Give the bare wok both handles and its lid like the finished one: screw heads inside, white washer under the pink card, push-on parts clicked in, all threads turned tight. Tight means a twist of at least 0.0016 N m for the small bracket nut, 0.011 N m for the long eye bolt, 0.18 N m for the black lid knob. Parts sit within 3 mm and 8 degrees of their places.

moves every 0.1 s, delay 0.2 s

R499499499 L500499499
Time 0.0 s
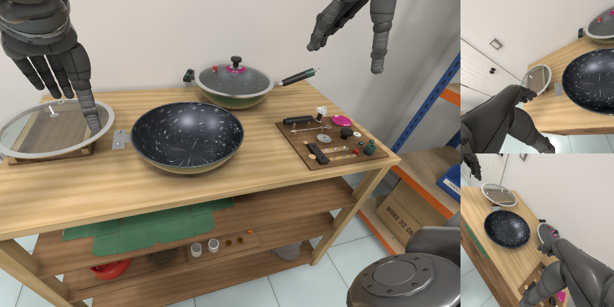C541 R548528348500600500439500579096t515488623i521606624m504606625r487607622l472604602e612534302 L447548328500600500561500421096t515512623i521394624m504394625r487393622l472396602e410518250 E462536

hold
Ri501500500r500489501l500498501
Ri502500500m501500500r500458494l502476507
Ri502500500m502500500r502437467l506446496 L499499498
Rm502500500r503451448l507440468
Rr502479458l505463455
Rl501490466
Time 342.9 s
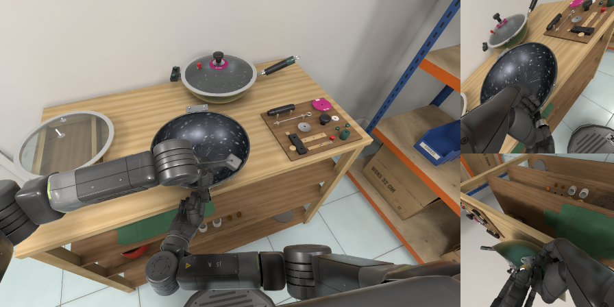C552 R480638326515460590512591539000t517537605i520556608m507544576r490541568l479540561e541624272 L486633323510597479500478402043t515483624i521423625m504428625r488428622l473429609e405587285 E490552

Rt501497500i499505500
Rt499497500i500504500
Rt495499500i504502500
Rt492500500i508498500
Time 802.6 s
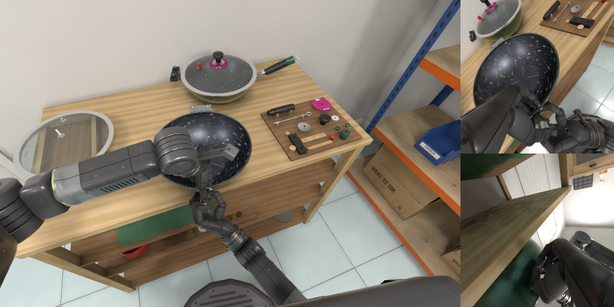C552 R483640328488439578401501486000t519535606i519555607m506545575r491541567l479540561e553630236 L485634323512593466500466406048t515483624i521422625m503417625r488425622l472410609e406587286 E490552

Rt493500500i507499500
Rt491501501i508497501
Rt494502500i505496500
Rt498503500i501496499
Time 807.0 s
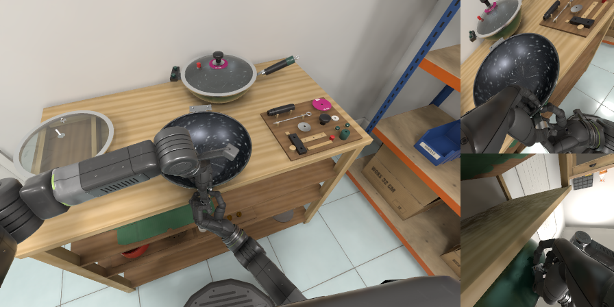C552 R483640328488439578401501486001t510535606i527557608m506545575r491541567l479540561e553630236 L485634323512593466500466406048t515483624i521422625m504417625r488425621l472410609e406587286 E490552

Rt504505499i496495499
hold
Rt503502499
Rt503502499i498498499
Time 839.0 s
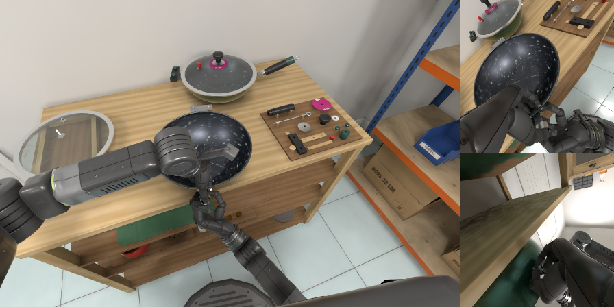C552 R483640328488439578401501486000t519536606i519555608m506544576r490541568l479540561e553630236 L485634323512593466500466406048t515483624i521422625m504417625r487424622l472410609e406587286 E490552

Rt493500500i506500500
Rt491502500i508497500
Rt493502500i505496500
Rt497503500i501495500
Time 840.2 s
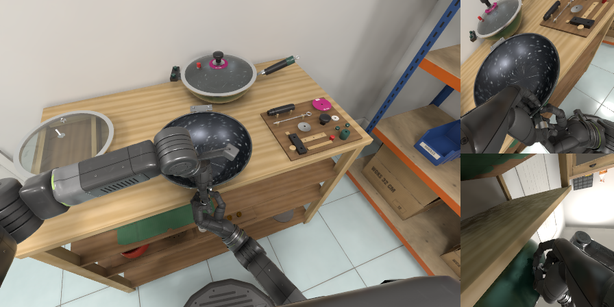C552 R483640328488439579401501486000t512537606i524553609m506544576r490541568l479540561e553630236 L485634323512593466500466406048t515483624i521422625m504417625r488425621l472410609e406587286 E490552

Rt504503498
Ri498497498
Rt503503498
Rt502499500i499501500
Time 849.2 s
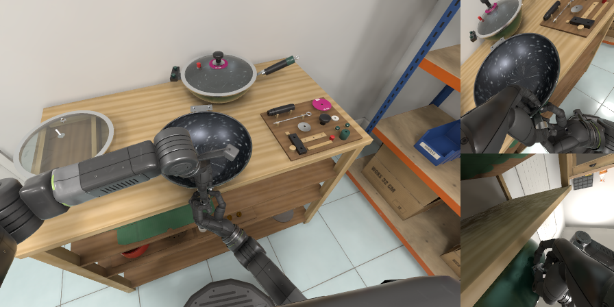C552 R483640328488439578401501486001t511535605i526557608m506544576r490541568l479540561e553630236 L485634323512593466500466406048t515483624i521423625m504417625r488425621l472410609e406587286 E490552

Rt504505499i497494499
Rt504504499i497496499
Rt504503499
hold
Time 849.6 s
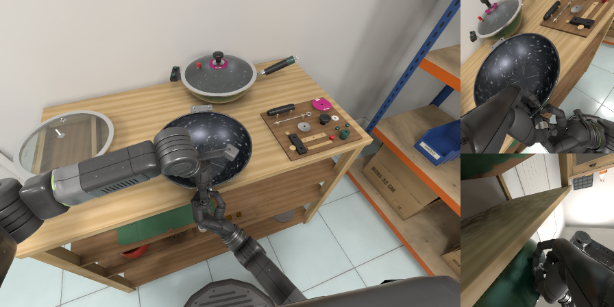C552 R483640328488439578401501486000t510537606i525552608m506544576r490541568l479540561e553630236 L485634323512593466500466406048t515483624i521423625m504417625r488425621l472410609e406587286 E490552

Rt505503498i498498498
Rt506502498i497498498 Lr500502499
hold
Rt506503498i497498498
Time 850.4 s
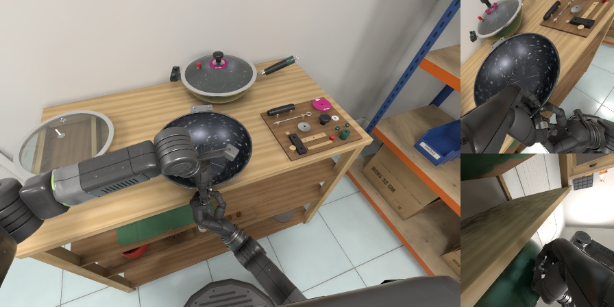C552 R483640328488439578401501486000t516536606i520555608m506544576r490541568l479540561e553630236 L485634323512593466500466406048t515483624i521423625m504417625r488425621l472410609e406587286 E490552

Rt501498500i500504500
Ri500505500
Rt500498500
hold
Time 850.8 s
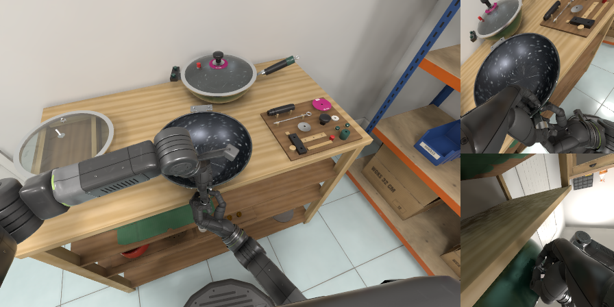C552 R483640328488439578401501486001t518535605i519557608m506544576r490541568l479540561e553630236 L485634323512593466500466406048t515483624i521423625m504417625r488425621l472410609e406587286 E490552

hold
hold
hold
Rt500499501i499501500m500499499r500500499l500499499
Ri499502500r500500498
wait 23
Lm499502500
hold
Li500505499
hold
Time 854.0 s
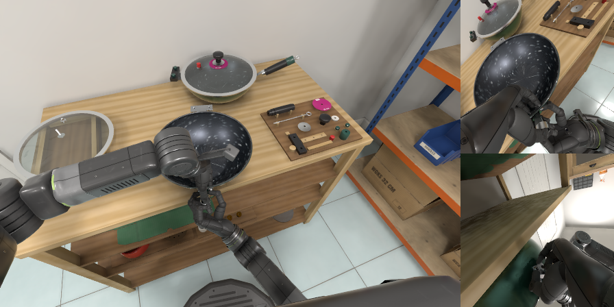C552 R483640328488439578401501486005t517533606i518561608m506543575r490540566l479539560e553630236 L485634323512593466500466406048t515483624i521423625m503417625r488425621l472410609e406587286 E490552

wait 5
Lm501502500
hold
Lt499492499
hold
hold
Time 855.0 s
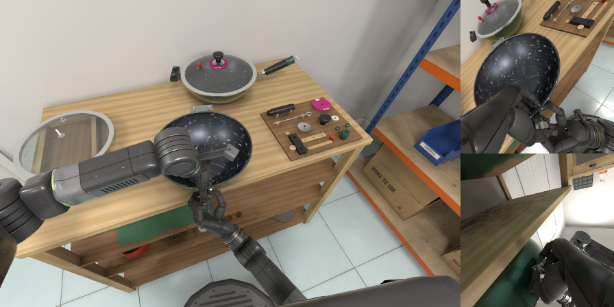C552 R483640328488439578401501486005t517533606i518561608m506543575r490540566l479539560e553630236 L485634323512593466500466406048t515483624i521423625m504417625r488425621l472410609e406587286 E490552

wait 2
Rt500504500i500495499
Rt500505500 Lt500492499
Ri500495500
Rt500498500i500495500
Ri500495500
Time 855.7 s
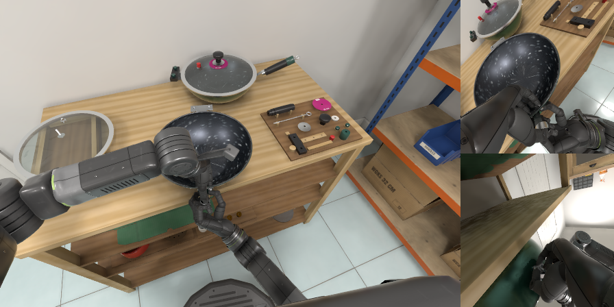C552 R483640328488439578401501486000t517535607i518557608m507543574r490540566l479539560e553630236 L485634323512593466500466406048t515483624i521423625m504417625r488425621l472410609e406587286 E490552

Ri500499500
Rt500502499i500499499m500500498r500500499l500500498
Rm500500497r500500497l500500497
Rt500503499i500498499m500500497
Rm500500497r500500497l500500498
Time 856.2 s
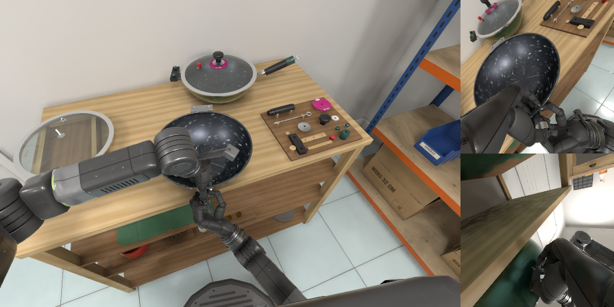C552 R483640328488439578401501486000t517534606i519554608m507543573r490540565l479539559e553630236 L485634323512593466500466406048t515483624i521423625m504417625r488425621l472410609e406587286 E490552

Rm500500497l500501498
Ri501497499r500501498
hold
hold
Lm500503500
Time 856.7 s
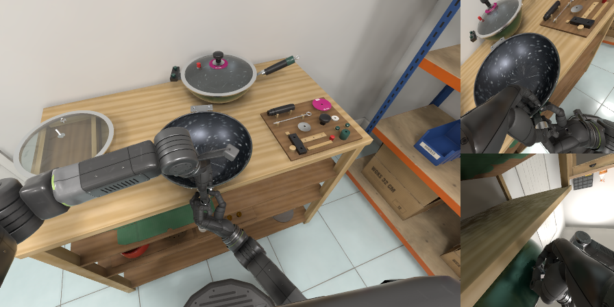C552 R483640328488439578401501486000t517535606i519554608m507544569r490541562l478540556e553630236 L485634323512593466500466406048t515483624i521423625m504417625r488425621l472410609e406587286 E490552

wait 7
Lt501492499
hold
hold
Ri500499499m500500501r500500501l500500501
Rt500499500i500504500m500500502r500500502l500500502
Rt500498500i501505500m500500503r500500503
Rt497498500i503504500m500500503r500500503l500500502
Rt494499500i505500500m500500503l500500502
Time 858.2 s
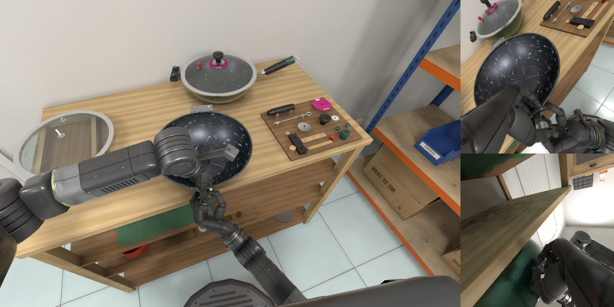C552 R483640328488439578401501486000t517535606i519556608m507543570r490541563l478540557e553630236 L485634323512593466500466406048t515483624i521423625m504417625r488425621l472410609e406587286 E490552

Rt493501500i507497500r500500502
Rt495502500i505496500m500501502l501500502
Rt498502500i501496500
Rt502504500i498496500r500500501
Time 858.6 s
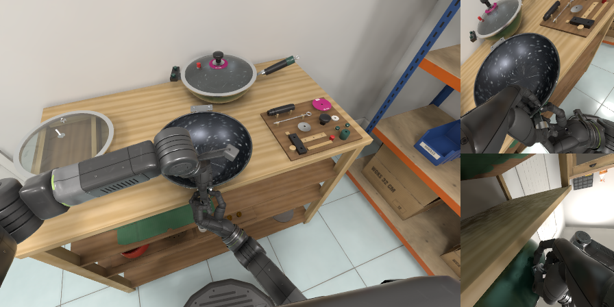C552 R483640328488439578401501486001t511534606i526557608m507543574r490541566l478540559e553630236 L485634323512593466500466406048t515483624i521423625m504417625r488425621l472410609e406587286 E490552

Rt503505499i496495499m500500501r500500501
Rt504504499
Rr500500501
Ri498498499m500500501l500500501
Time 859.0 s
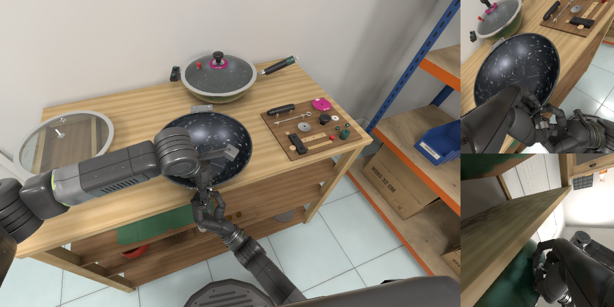C552 R483640328488439578401501486000t511537606i524552608m507544575r490541567l479540560e553630236 L485634323512593466500466406048t515483624i521423625m504417625r488425621l472410609e406587286 E490552

Rt504502499
Ri497498498
Rt505502498i497498498
Rt505502498i497498498
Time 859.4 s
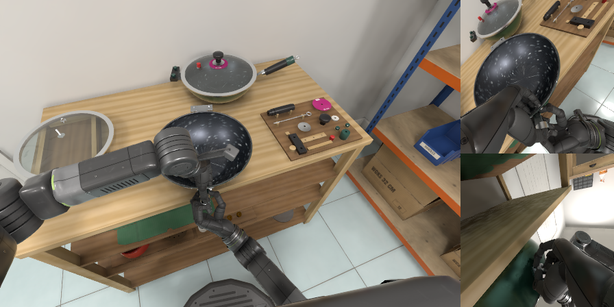C552 R483640328488439578401501486000t513536607i523553609m507544576r490541568l479540561e553630236 L485634323512593466500466406048t515483624i521423625m504417625r488425621l472410609e406587286 E490552

hold
Rt504503499
Rt502499500i499501500
Rt502498500i499504500
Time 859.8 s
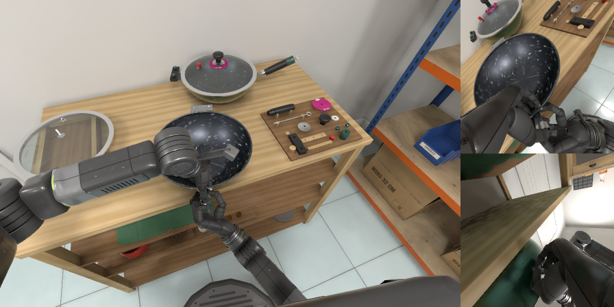C552 R483640328488439578401501486000t517535606i519554609m507544576r490541568l479540561e553630236 L485634323512594467500466406048t515483624i521422625m504417625r488425621l472410609e406587286 E490552

Rt502497500i500505500
Rt499498500i501504500
Rt495500500i505501500 Lt500493499
Rt491501500i507498500
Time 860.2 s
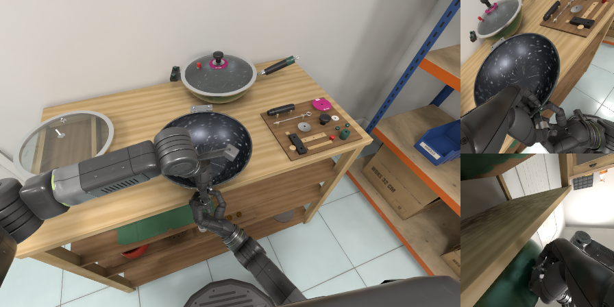C552 R483640328488439578401501486004t519533606i519558608m507544576r490541568l479540561e553630236 L485634323512593466500466406048t515483624i521422625m504417625r488425621l472410609e406587286 E490552

Rt491502500i507497500
Rt495502500i503496500
Rt500503499i499495499
Rt503505499i497494499r500500501
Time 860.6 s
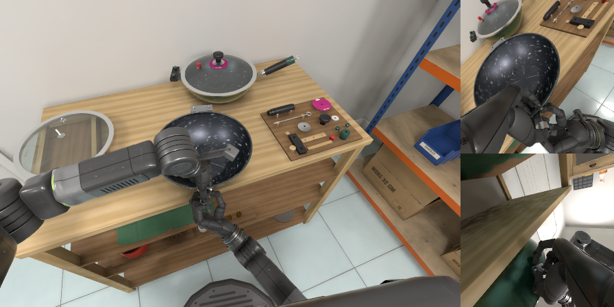C552 R483640328488439578401501486001t510534606i527556608m507544576r490541568l479540561e553630236 L485634323512593466500466406048t515483624i521423625m504417625r488425621l472410609e406587286 E490552

Rt504505499i497495499
Rt504503500
Ri498498499
Rt504502499
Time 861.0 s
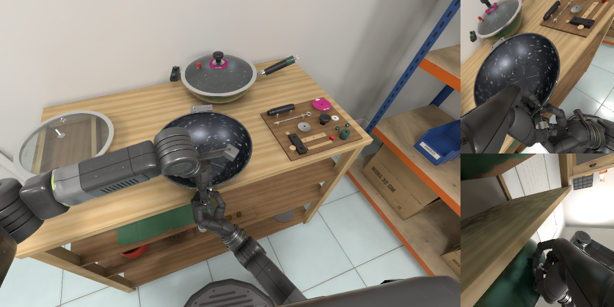C552 R483640328488439578401501486000t511537606i525552608m507544576r490541568l479540561e553630236 L485634323512593466500466406048t515483624i521423625m504417625r488425621l472410609e406587286 E490552

Ri497499498
Rt505502498i497499498
Ri497498498
Rt505502499i498498499
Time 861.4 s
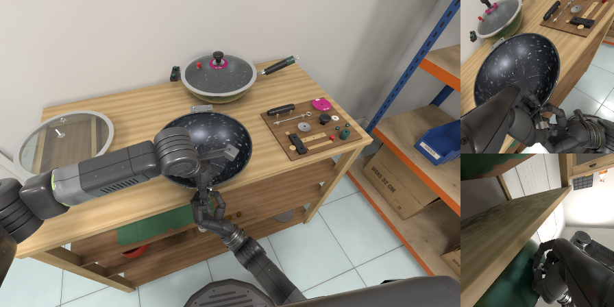C552 R483640328488439578401501486000t514536606i522553609m507544576r490541568l479540561e553630236 L485634323512593466500466406048t515483624i521423625m504417625r488425621l472410609e406587286 E490552

Rt504503499
Ri499497499
Rt502501499i499499499
Rt502499499i499503499
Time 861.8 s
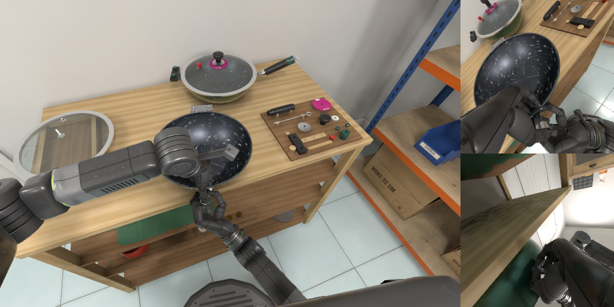C552 R483640328488439578401501486000t518535606i520554609m507544576r490541568l479540561e553630236 L485634323512594467500466406048t515483624i521423625m504417625r488425621l472410609e406587286 E490552

Rt501497500i499505500
hold
Ri500503500
Rt499500500i501501500
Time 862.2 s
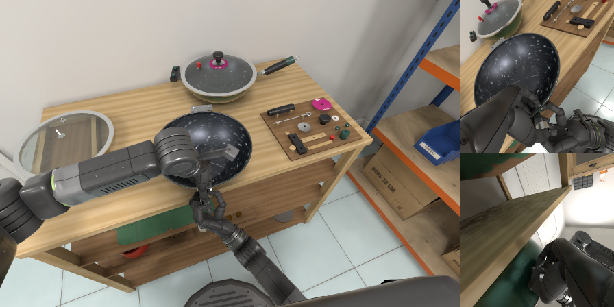C552 R483640328488439578401501486002t519534606i518557608m507544576r490541568l479540561e553630236 L485634323512593466500466406048t515483624i521423625m504417625r488425621l472410609e406587286 E490552

Rt498500500
Rt501500500i499500500
Rt500499500i499501500m500500499r500500499l500499499
Rt499499501i499502500m500499498r500500498
Ri500503500
Rt499500500r500499499
Ri500501500
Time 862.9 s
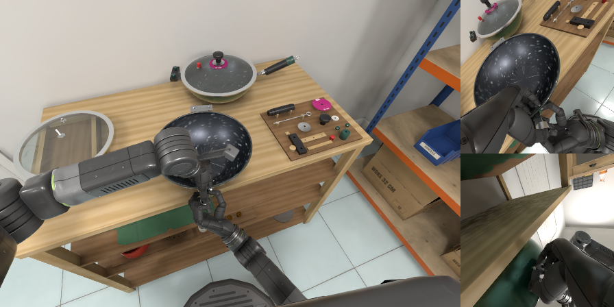C552 R483640328488439578401501486005t518532606i518560608m507544575r490541568l479540560e553630236 L485634323512593466500466406048t515483624i521423625m504417625r488425621l472410609e406587286 E490552

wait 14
Lt499492500
hold
hold
Lt500492499
hold
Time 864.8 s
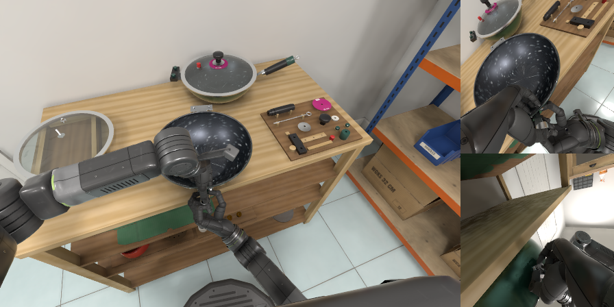C552 R483640328488439578401501486005t517532606i518562608m507543574r490540567l479539560e553630236 L485634323512593466500466406048t515483624i521423625m504417625r488425621l472410609e406587286 E490552

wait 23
Lm499503500
hold
hold
hold
hold
hold
hold
Lm501502500
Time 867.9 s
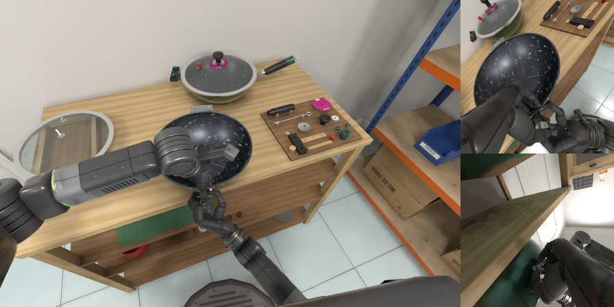C552 R483640328488439578401501486005t517532606i518562608m507543574r490540567l479539560e553630236 L485634323512593466500466406048t515483624i521423625m503417625r488425621l472410609e406587286 E490552

hold
hold
Li500504500m500503500
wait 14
Lt500494500i500504500m500502500
Lt500498500i500501500m500501500r500501500
Lt500501500i500499500m500499500r500499500
Lt500501500i500498500m500498500r500498500l500499499
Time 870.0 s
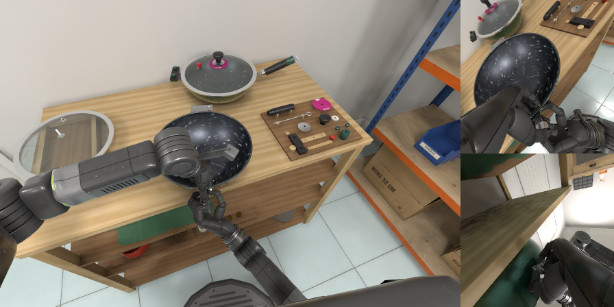C552 R483640328488439578401501486005t517532606i518562608m507543574r490540567l479539560e553630236 L485634323512593466500466406048t515483624i521422625m503417625r488425621l472410609e406587286 E490552

Lt500502500i500498500m500497500r500497500l500498499
Lt500502500i500497500m500497500r500497500l500496499
Lt500507500i500492500m500495500r500493500l499493497
Lt500508500i500491500r500490500
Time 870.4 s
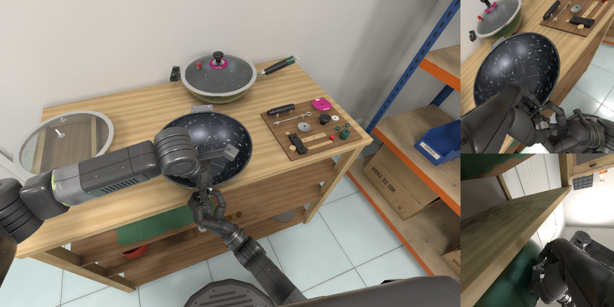C552 R483640328488439578401501486005t517532606i518562608m507543574r490540567l479539560e553630236 L485634323512593466500466406053t515486624i521420625m503415625r488423621l473411609e406587286 E490552

Lt500506500i500495500m501499500l500498499
Li500499500m501502500l501501501
Ll501502501
Ll500503502
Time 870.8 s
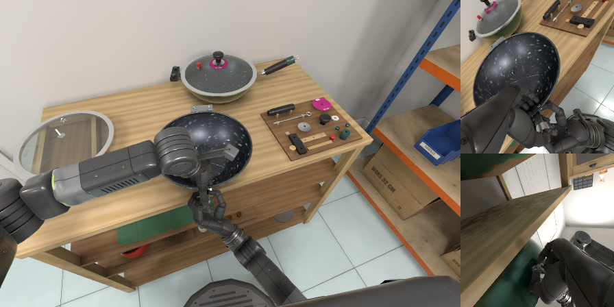C552 R483640328488439578401501486005t517532606i518562608m507543574r490540567l479539560e553630236 L485634323512593466500465406067t515493624i521412626m503411625r488414621l472405607e406587286 E490552

Lr500500501l500504501
hold
hold
hold
